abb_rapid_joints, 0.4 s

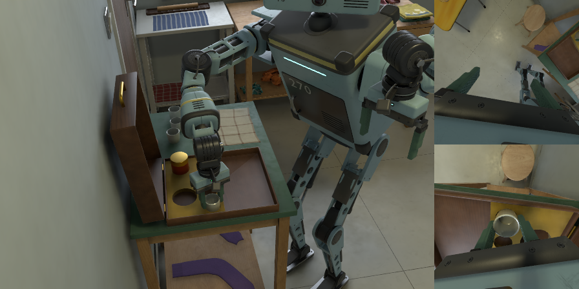R joints 113 4 -110 69 -83 71 -15, 545 -2 42, -1 0 -100, 98 -19 -1, 48. L joints 27 122 19 109 128 -99 27, 354 416 404, 0 0 -100, 0 -100 0, 110. Torso joints 430. Base. Camera 1104 803 998, -47 -64 -60, -78 63 -6
T_ROB_R: MoveAbsJ [112.9,4.4,-109.8,68.8,-83.3,71.3,-15.5], vmax, fine, tool0;
T_ROB_R: g_MoveTo 48.1;
T_ROB_L: MoveAbsJ [27.5,121.6,19.5,109.2,127.7,-98.5,26.8], vmax, fine, tool0;
T_ROB_L: g_MoveTo 110.0;
Set_torso [430.2];
Set_base [0.0,0.0,0.0];

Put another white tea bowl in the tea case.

T_ROB_R: MoveAbsJ [113.4,4.6,-109.5,69.1,-83.1,71.8,-15.5], vmax, fine, tool0;
T_ROB_R: g_MoveTo 61.1;
Set_base [-0.1,0.1,0.0];
